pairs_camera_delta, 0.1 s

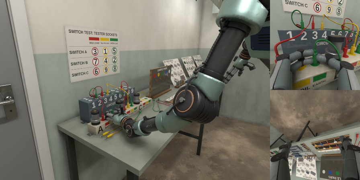R 638 -83 1015, -3 74 68, -87 30 -38, 126, tips 0 -75 146, 12 74 147, -12 74 147. L -129 121 869, -56 -22 80, 83 -11 55, 4, tips 0 11 129, 12 -10 131, -12 -10 131. Base. Camera 420, 1 -96 -28

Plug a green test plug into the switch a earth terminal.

R: position x=+0 y=+0 z=+0 rotation rx=+0.0 ry=+0.0 rz=+0.1 | L: position x=+0 y=+1 z=+0 rotation rx=+0.2 ry=+0.0 rz=-0.3 grip=-1 thumb thumb_x=+0 thumb_y=+2 thumb_z=-1 index index_x=+0 index_y=-2 index_z=-1 middle middle_x=+0 middle_y=-2 middle_z=-1 | base forward=+0 left=+0 turn_left=+0.0
